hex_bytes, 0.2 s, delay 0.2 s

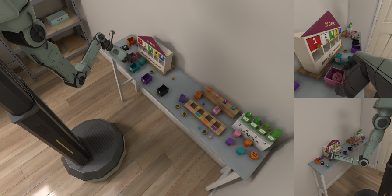R -157 974 1016, 41 83 37, 66 1 -75, 32, tips 19 20 149, 19 89 150, 8 54 76, -14 52 67. Base. Camera 1008, -2 83 55, 100 2 0

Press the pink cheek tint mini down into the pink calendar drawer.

8547FA76C7DA7D680CA727FE80C8008008008007FA8038328017F882B800800800
